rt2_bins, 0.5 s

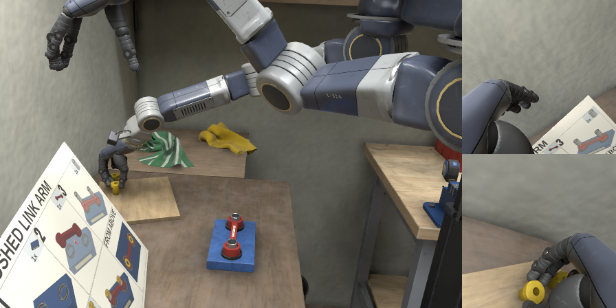R 682 -360 909, 0 1 -100, 90 -44 0, 22, tips 15 26 124, 24 62 126, 6 65 125, -10 40 65, -22 39 59. L 587 -23 1293, 0 0 -100, -100 0 0, 96, tips 15 12 123, 21 -106 124, 4 -106 125, -13 -107 122, -28 -104 102. Base. Camera 355 652 1415, 1 -93 -37, -100 -3 4

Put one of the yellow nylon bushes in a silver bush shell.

0 128 128 140 128 128 128 243 130 138 125 127 122 127 128 123 126 128 128 124 129 129 125 128 128 128 128 128 128 0 128 128 128 128 128 128 128 128 128 128 128 128 128 128 128 128 128 128
